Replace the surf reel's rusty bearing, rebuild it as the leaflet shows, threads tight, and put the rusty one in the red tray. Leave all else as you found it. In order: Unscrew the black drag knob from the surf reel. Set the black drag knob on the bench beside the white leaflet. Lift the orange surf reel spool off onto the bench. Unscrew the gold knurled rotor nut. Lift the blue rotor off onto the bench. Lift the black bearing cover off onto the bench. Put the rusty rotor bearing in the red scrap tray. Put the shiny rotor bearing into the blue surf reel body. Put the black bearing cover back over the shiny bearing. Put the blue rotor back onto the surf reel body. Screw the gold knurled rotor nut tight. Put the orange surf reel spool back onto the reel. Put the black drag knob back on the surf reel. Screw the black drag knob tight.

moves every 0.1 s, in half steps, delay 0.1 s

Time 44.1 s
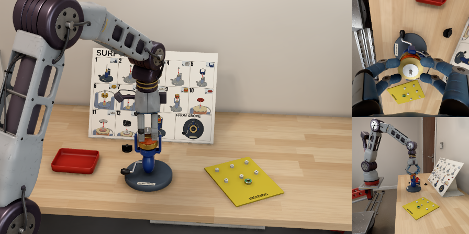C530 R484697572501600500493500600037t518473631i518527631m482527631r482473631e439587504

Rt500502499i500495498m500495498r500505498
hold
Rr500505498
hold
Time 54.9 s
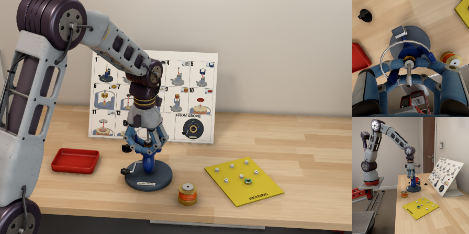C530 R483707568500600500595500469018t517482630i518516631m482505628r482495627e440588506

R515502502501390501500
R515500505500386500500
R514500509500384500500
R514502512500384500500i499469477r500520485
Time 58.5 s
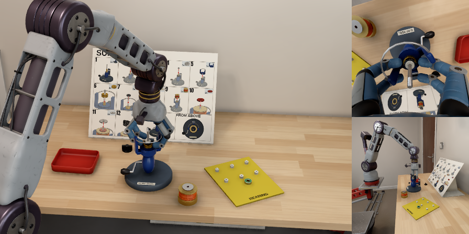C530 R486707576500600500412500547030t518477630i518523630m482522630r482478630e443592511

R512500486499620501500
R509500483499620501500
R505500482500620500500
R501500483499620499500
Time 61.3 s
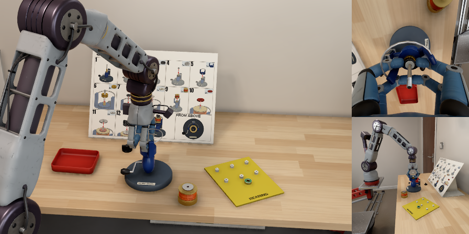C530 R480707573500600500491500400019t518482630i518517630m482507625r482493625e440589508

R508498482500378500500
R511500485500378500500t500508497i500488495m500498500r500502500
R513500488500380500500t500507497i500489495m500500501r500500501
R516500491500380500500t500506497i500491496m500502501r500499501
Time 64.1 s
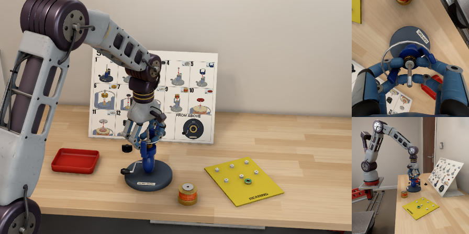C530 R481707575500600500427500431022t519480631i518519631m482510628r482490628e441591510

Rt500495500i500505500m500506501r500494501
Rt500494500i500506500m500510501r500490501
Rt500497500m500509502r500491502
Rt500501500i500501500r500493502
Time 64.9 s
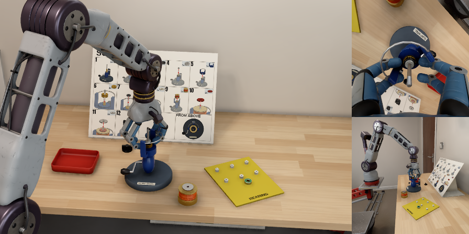C530 R483707576500600500407500462031t519477631i518523631m482522630r482478631e441591511

R520500501499622501500
R519500497499622501500
R516500491500620500500
R513500488499620499500
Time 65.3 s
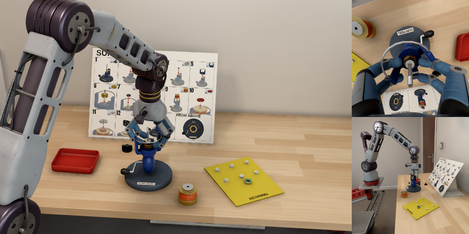C530 R487707576500600500413500549030t519477631i518523631m482522630r482478631e443592511

R511500485497622500500
R509500483499622501500
R505500482500620500500
R500498482500620500500
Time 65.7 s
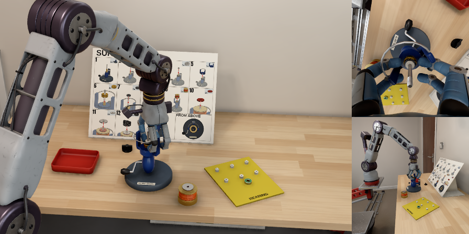C530 R489707573500600500473500596030t519477631i518523631m482522630r482478631e444592510

R497500481500622500500
R492500483500622500500
R489500485499620501500
R486500488499620501500
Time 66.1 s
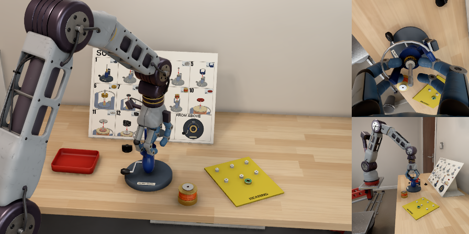C530 R488707570500600500558500582030t519477631i518523631m482522630r482478631e443590507

R485500492499622501500
R480500496500622500500
R480500499499620499500
R481500503497620500500
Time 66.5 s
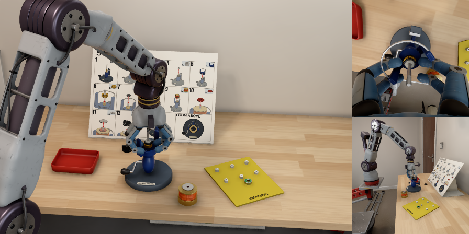C530 R484707568500600500600500495030t519477631i518523631m482522630r482478631e440588505

R484500509499622501500
R487500512500622500500
R488500514500620500500
R491500517500620500500t500501500i500499500
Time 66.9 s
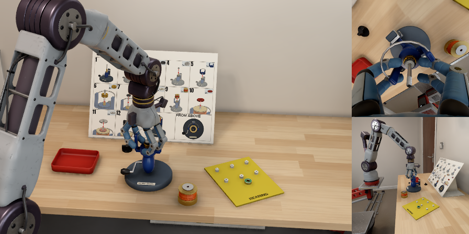C530 R481707569500600500567500426030t519477631i518523631m482522630r482477631e440588506

R495500518500620500500t500504500i500496500m500497501r500504500
R500500518499620501500t500505500i500495500m500495501r500505500
R502500514499590501500i500495500m500495500r500505500
R501500507500544500500t500498500i500495500m500495500r500505500
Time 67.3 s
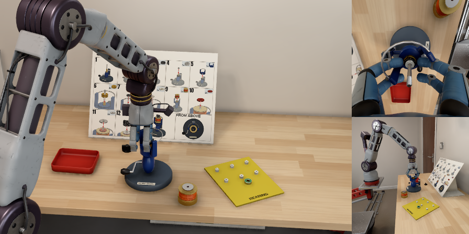C530 R480707573500600500476500403023t519481631i518519631m482519631r482481631e440590509

Rt500500499i500497499m500498499r500502499
Rt500503497i500493496m500494497r500506497
R500500500500498500500t500507496i500489493m500490494r500509494
R499500496500468500500t500507496i500488493m500490494r500510494
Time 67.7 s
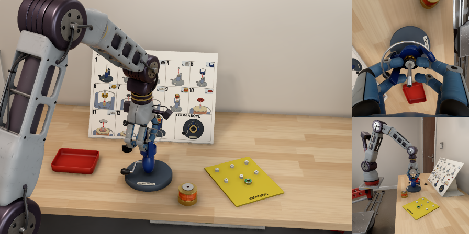C530 R480707574500600500466500406021t519481630i518517631m482514629r482486629e440590509

R498500489500420500500t500509497i500486494m500492497r500508497
R501498483500390500500
R505498482501380499500m500497500
R508500482501378499500
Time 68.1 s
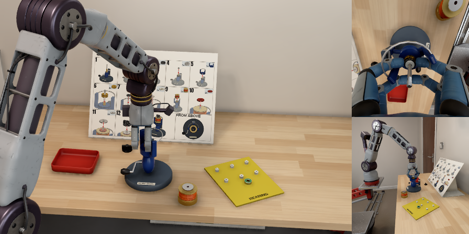C530 R480707571500600500525500403019t519482630i518517631m482506626r482493626e439589507

R511500485500380500500i500488494m500498499r500502499
R513500488500380500500t499506496i500490495m500500501r500500501
R516500491500380500500t499505497i500491496m500502501r500498501
R517500495500378500500t500504498i500493497m500503502r500497502
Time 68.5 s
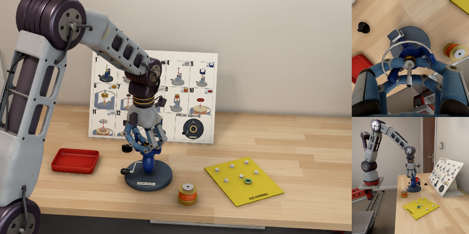C530 R482707568500600500586500449019t519482631i518517631m482506627r482493626e440588506

R518500500500378500500i500494498m500503502r500497502
R518500502503380500500t500503499
R517500507503380500500
R515500511500378500500m500501500r500499500
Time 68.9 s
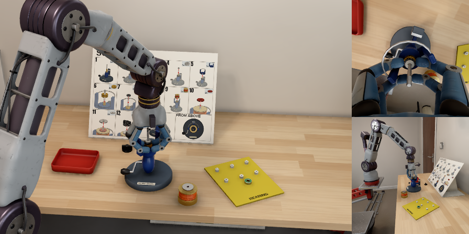C530 R486706568500600500589500545020t518482631i518517631m482509629r482490629e442589506

R512500513500378500500
R508500515501380499500
R505500517501380499500t500505498i500492496m500499499r500501499
R500500518501378499500i500491496m500498499r500502499
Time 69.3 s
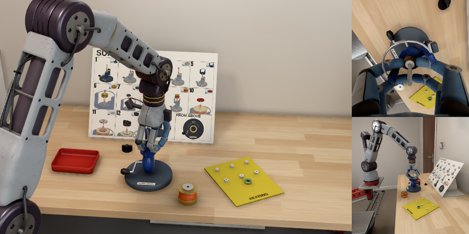C530 R489706571500600500532500595020t518482631i518517631m482510629r482489629e444591508

R496500517500378500500t500505497i500490495m500498498
R493500517500380500500m500498499r500502499
R489500515500380500500
R487500512503380500500
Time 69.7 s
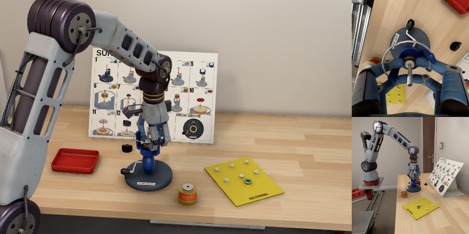C530 R488706575500600499437500578019t518482630i518517631m482508627r482491628e444592511

R484500509503378500500
R483500505501378499500
R482500500500380500500i499491496m500501500
R482500498500380500500
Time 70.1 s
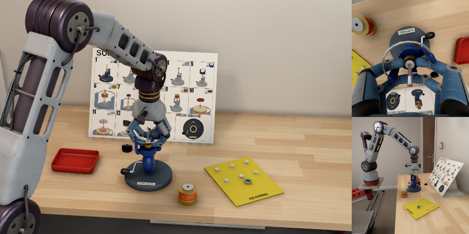C530 R484706577500600500400500500019t518482630i518517631m482508627r482492627e442592511

R483500493500380500500t500504498i499492496r500499500
R488500492501408499500t500502499i500496498
R493500495500454500500t500499500i500499500m500499500r500500501
R499500499500486500500i500501500m500499500r500499500
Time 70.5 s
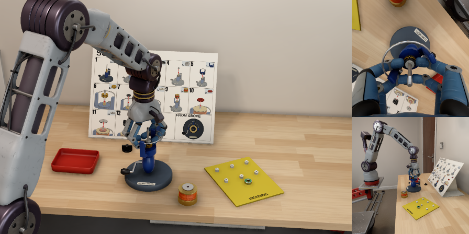C530 R481706575500600500426500433020t518481630i518517631m482508627r482491627e440590510

Rm500501500
Rt500499500i500501500m500502500
Rt500498500i500502500m500503500r500498500
Rt500495500i500505500m500507501r500494501
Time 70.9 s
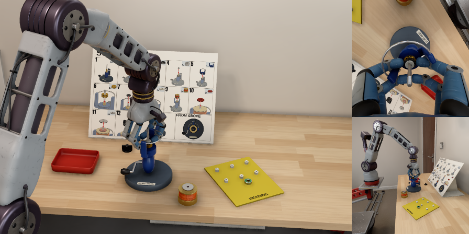C530 R481706575500600500428500431023t518480630i518519631m482509627r482490627e440590510

Rt500495500i500506499m500511502r500489502
Rt500498500i500504499m500510502r500490502
R500500500500502500500t500501500i500501500m500507502r500493502
R504500504500536500500i500499500
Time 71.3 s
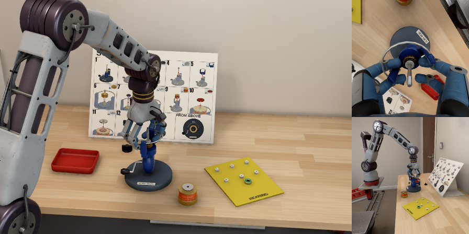C530 R481706575500600500427500431033t518475630i518524630m482519629r482480629e440590510

R510500508500582500500m500502501r500498501
R515500508500606500500
R517500504500612500500
R518500500500612500500
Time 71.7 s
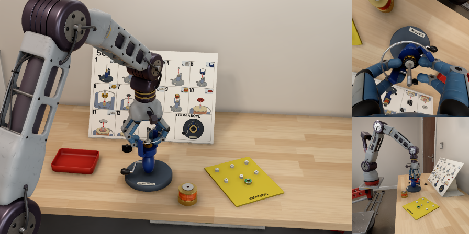C530 R483706577500600500404500473030t518477630i518523631m482522630r482478630e441591511

R517500495500612500500m500501500
R516500494499612501500
R513500491499612501500
R513500488500612500500
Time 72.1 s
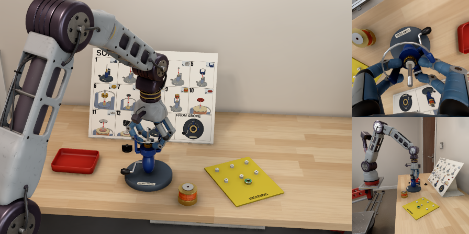C530 R487706576500600500421500562030t518477630i518523631m482522630r482478630e443592511

R511500485500612500500
R507500483500612500500
R501500483500612500500
R498500483500610500500
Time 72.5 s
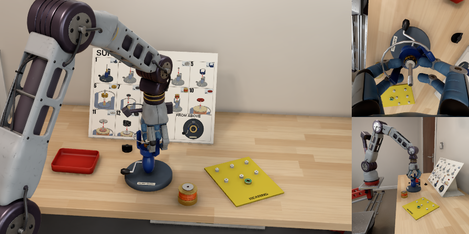C530 R489706572500600500492500600030t518477630i518523631m482523630r482478630e444591509

R497500484500610500500
R492500485499612501500
R489498488499612501500
R486500488500612500500
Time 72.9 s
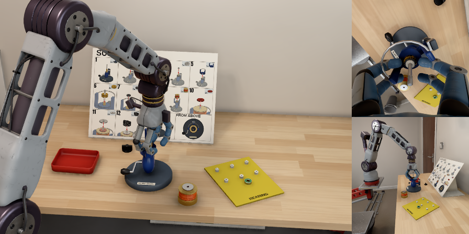C530 R488706570500600500560500580030t518477630i518523631m482523630r482478630e443590507

R485500492500612500500
R483500496500612500500
R483500499499612501500
R483500502499612501500
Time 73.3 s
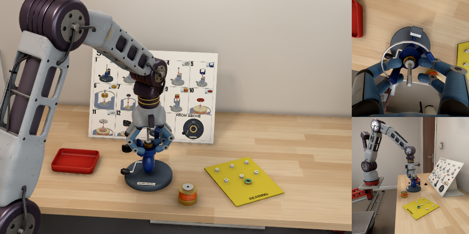C530 R485706568500600500599500510030t518477630i518523631m482523630r482478630e441589506

R484500506500612500500
R485500508500612500500
R488500511500612500500t501501500i500499500m500499500r500501500
R489500515499612501500t501505500i500495500m500496500r500504500
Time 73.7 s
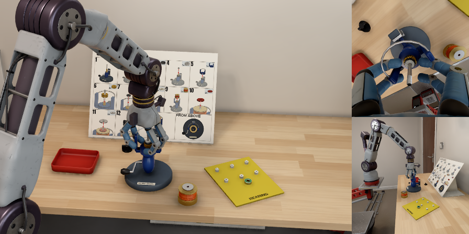C530 R481707569500600500567500426030t518477630i518523631m482523630r482478630e439588506

R493500517499608501500m500495500r500505500
R497500511500574500500t500504500i500495500m500495500r500505500
R498500504500532500500t500498500i500495500m500495500r500505500
R500500500t500499500i500499500m500499500r500501500
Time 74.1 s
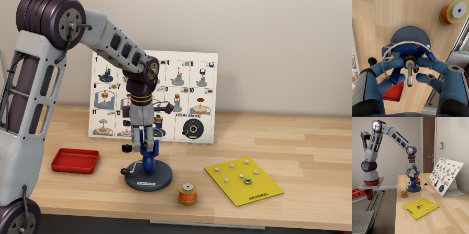C530 R480706572500600500510500401022t519481631i518519631m482518630r482483630e439589507

Rt500503498i500494497m500496498r500504498
R500500500500496500500t500507497i500490494m500492495r500508495
R500500494500462500500t500508496i500488493m500490494r500510494
R505500488500416500500t500506497m500493496
